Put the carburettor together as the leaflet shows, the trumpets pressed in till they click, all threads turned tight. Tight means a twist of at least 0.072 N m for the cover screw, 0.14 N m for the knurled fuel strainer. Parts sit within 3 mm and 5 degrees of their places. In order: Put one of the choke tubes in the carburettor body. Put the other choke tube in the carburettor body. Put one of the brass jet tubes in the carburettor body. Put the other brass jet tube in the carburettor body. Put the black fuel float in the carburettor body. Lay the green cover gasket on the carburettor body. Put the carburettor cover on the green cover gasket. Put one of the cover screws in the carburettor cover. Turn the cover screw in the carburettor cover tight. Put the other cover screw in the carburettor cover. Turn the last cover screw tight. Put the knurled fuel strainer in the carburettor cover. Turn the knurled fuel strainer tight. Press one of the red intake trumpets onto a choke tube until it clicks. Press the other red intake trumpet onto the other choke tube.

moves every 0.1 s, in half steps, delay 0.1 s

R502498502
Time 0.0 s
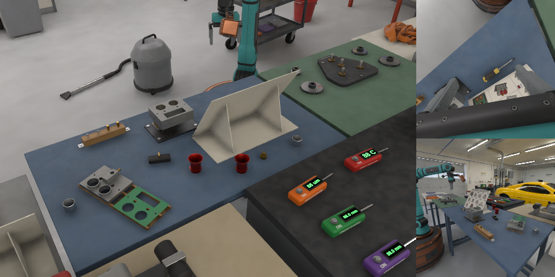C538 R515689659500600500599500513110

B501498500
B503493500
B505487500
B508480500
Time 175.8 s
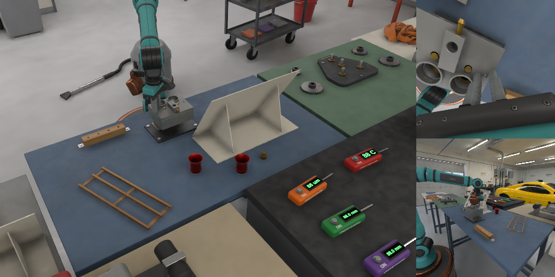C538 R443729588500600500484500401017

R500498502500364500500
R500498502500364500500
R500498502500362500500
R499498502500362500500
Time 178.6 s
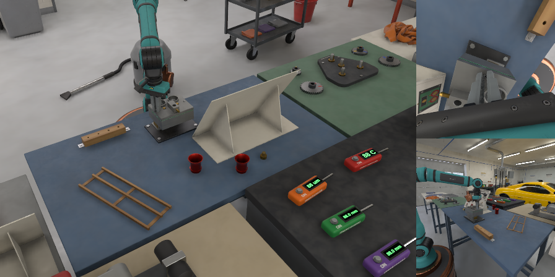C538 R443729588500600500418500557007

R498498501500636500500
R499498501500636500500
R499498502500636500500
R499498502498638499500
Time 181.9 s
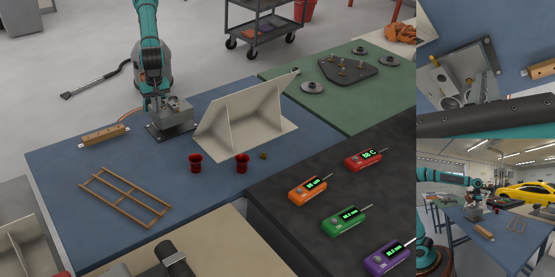C538 R443729588499600500414500449017

R500498503500366500500
R500498503500364500500
R501498502500364500500
R501498502500364500500
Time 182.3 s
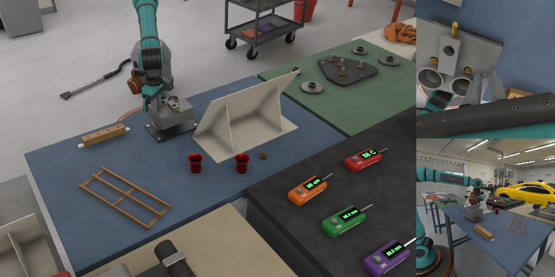C538 R443729588500600500474500404017

R500498502500364500500
R500498502500362500500
R500498502500362500500
R499498502498362499500
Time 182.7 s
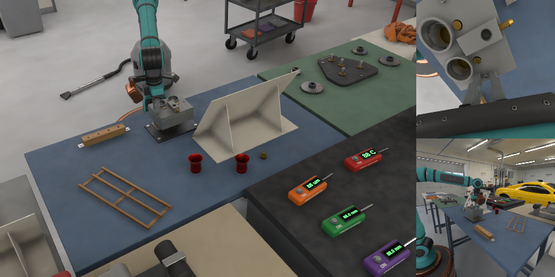C538 R443729588500600500551500414017

R499498502498364499500
R500498503499364499500
R499498503500364500500
R501498502500364500500
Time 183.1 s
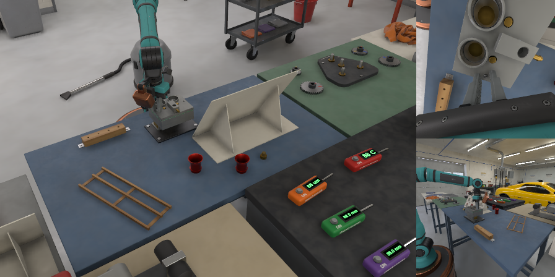C538 R443729588500600500597500477017

R500498502500362500500
R500498502500362500500
R499498502500362500500
R499496502500364500500
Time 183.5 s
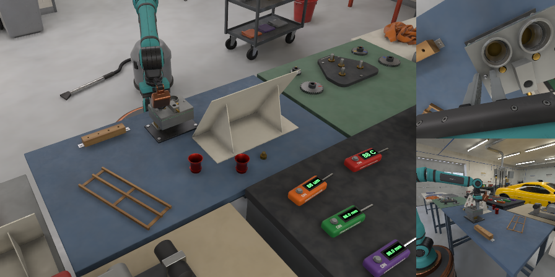C538 R443729588500600500584500554017

R499496502500364500500
R498498501502364499500
R499498503502364499500
R501498502502364499500
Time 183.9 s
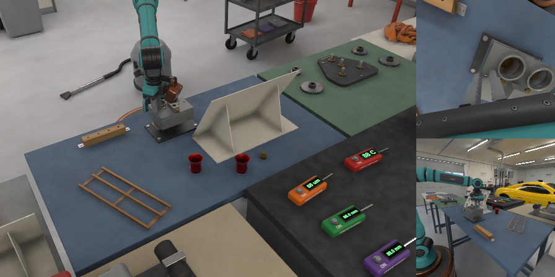C538 R443729588500600500519500598017

R500498502500362500500
R500498502500362500500
R499498502500362500500
R499498502500364500500
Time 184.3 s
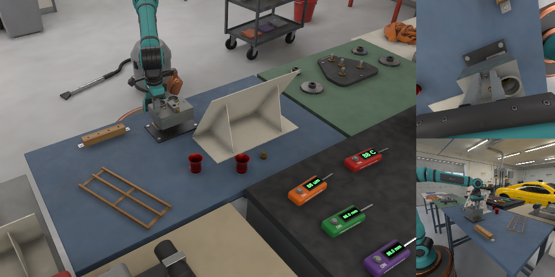C538 R443729588500600500443500582017

R499498502500364500500
R498498501500384500500
R501498502500426500500
R501498502500486500483
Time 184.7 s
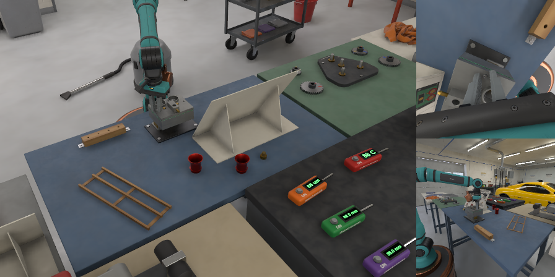C538 R443729588500600500402500522017

R500498502500552500500
R500498502500600500500
R499498502500626500500
R499498503500634500500
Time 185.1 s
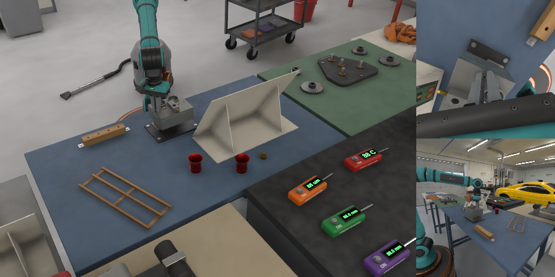C538 R443729588500600500413500549007

R499498503500636500500
R499498501500638500500
R499498502500638500500
R499498502500638500500
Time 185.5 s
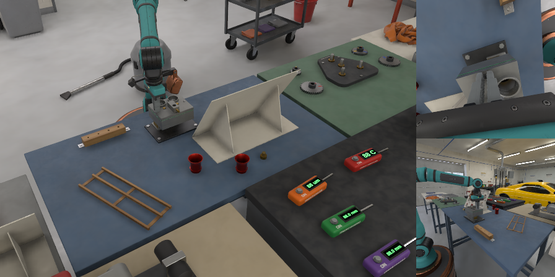C538 R443729588500600500474500597007

R500498502500636500500
R498498502500636500500
R499498502498636500500
R499498503498636501500
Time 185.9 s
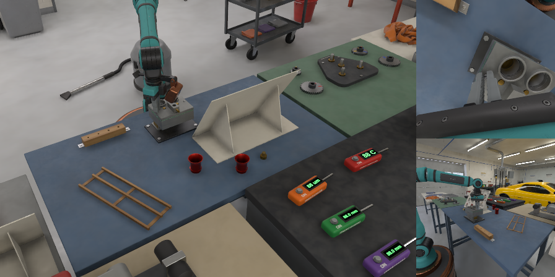C538 R443729588501600501551499586007

R500498503498636501500
R499498501500638500500
R499498502500638500500
R499498502500638500500
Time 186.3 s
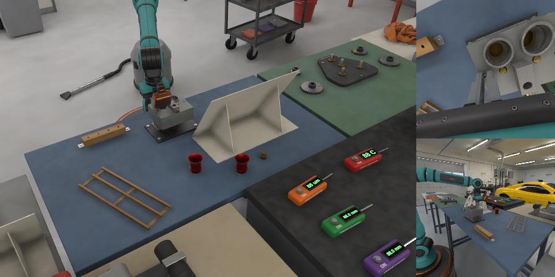C538 R443729588501600500597499523007

R500498502500636502500
R498498502500636502500
R499498502501636502500
R499498503500636500500
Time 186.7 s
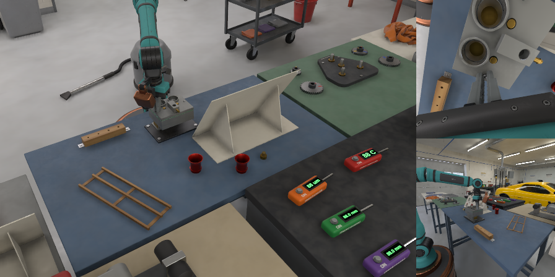C538 R443729588500600500584500446007

R500498503500636500500
R499498502500638500500
R499498502500638500500
R499498502500638500500
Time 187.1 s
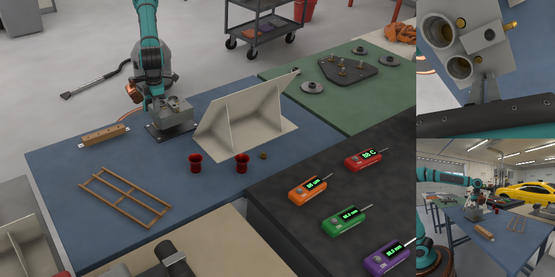C538 R443729588500600499519499402007

R500498502500636500500
R500498502500636500500
R499498503500636500500
R499498503500634500500
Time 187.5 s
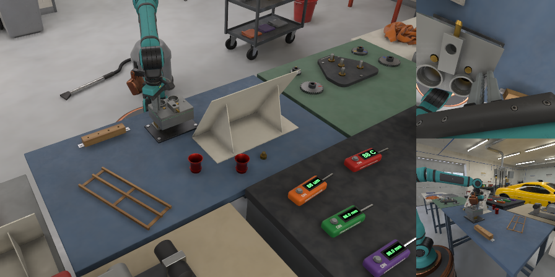C538 R443729588500600499443499418007

R498498501502600499500
R499498502501558498500
hold
R499498502500506500500
